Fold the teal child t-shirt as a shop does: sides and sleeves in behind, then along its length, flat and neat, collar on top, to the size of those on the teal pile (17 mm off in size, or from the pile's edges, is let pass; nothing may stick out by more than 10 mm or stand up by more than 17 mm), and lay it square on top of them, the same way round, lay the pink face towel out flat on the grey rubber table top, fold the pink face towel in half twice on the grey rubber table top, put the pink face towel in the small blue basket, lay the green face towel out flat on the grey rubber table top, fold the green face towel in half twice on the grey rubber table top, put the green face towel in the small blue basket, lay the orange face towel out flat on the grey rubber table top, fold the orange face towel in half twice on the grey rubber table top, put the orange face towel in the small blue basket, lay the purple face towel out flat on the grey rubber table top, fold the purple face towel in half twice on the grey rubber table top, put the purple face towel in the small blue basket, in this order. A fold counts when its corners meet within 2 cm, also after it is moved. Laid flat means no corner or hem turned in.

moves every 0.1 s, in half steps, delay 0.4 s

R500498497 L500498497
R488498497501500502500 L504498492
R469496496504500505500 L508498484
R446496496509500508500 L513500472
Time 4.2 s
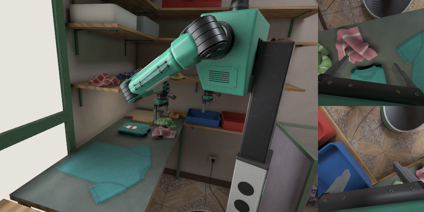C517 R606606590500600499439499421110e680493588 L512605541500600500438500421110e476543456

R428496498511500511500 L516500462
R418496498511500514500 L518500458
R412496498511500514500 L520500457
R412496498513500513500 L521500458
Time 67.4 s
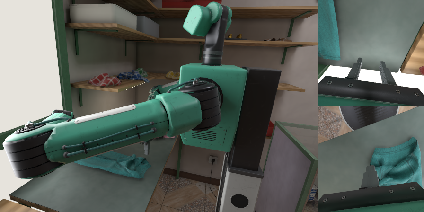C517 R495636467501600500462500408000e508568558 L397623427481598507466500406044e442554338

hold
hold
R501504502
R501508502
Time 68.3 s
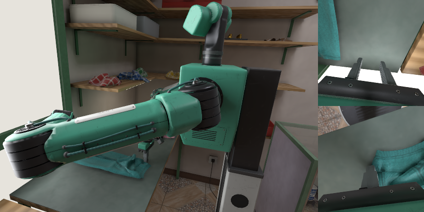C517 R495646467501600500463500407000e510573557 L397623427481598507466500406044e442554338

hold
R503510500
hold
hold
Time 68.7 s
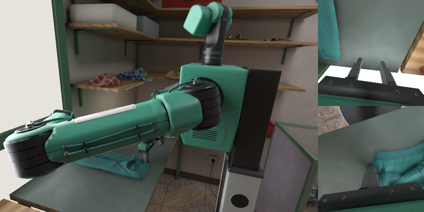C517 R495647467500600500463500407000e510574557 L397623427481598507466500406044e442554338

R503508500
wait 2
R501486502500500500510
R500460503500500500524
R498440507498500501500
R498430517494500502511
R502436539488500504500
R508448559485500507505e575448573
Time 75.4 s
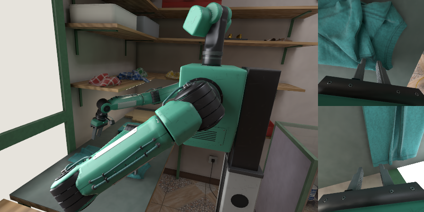C517 R413630500473596501467492406040e505572553 L479643439500600500595500468026e454590351

L496500482
L498500491500500500503
L500500497500500500503
hold
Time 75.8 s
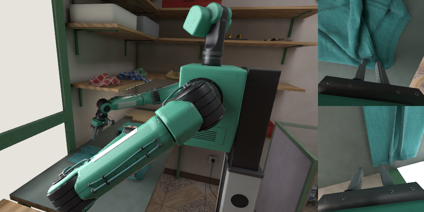C517 R413630500473596501467492406040e505572553 L477645435500600500595500469023e455590346

hold
hold
hold
L502498499500500500497
hold
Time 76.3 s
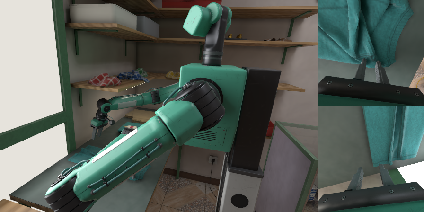C517 R413630500473596501467492406040e505572553 L477645434500600500595500469023e455589344

hold
hold
hold
L501500502
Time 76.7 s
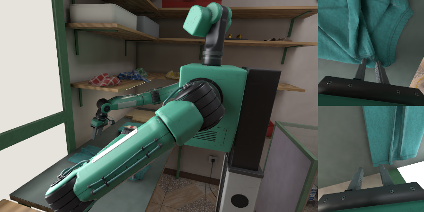C517 R413630500473596501467492406040e505572553 L477645433500600500595500469023e455589344

R502496499 L501502502500500500503
hold
hold
hold
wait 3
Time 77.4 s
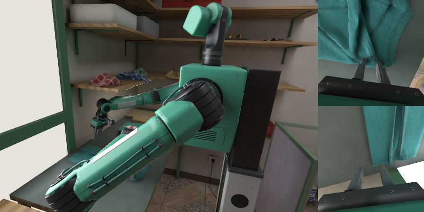C517 R413630500473596501467492406040e505572553 L477646434500600500595500469026e455589344

L503504500
L503506500
hold
L502506499
hold
hold
L502508499
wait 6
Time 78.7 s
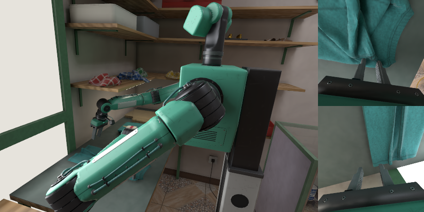C517 R413630500473596501467492406040e505572553 L477646434500600500595500469026e455589344

hold
L502484499
L501458502
L499436508500500500497
L496426518
L495438526
L493460531
L495482519
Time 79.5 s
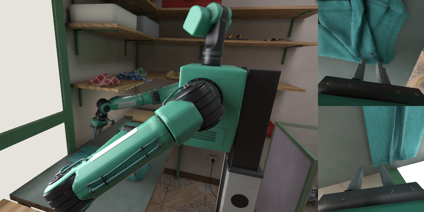C517 R413630500473596501467492406040e505572553 L477642434500600500595500468026e454588344

L499494506
L502498499500500500503
hold
hold
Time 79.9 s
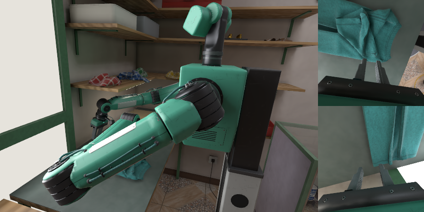C517 R413630500473596501467492406040e505572553 L475629440500600500595500468023e450584351

hold
hold
L500500503500508500500
L499500508501518502503
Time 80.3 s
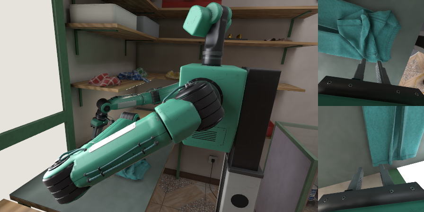C517 R413630500473596501467492406040e505572553 L475629440500600500595500468026e449583352

L498498514501524502500
L495498516500530500500
L496498518500532500500
L496500518500532500505
L497500515500534500500
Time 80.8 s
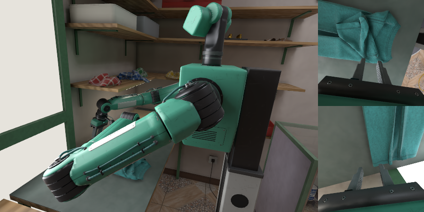C517 R413630500473596501467492406040e505572553 L475629441500600500592500460029e449583353

L498500514502534499500
L500498513502532499500
L499498511500532500504
L499500511500532500500
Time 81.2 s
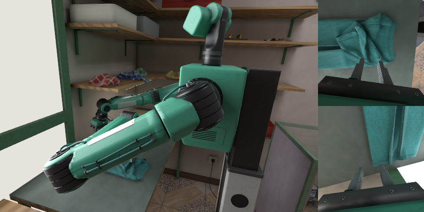C517 R413630500473596501467492406040e505572553 L473629445500600500580500439034e447580357

L499500511500532500503
L499500511500534500500
L500500510500534500500
L500500510501532502500
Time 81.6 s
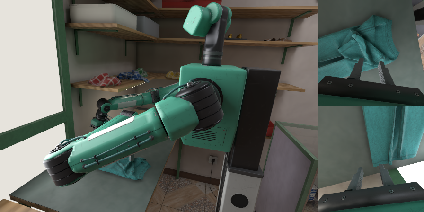C517 R413630500473596501467492406040e505572553 L473629448500600500562500421038e445577360

L499500508501532502505
L499502506500532500500
L502502506502532499500
L502500506502532499500
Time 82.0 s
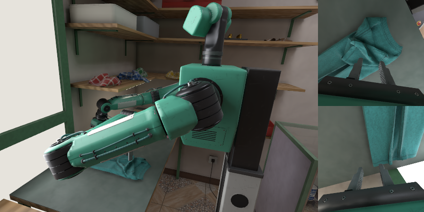C517 R413630500473596501467492406040e505572553 L472629451500600500540500408041e444575363

L501500504500532500505
L501502504500532500500
L501504502500534500500
L501504502500534500500
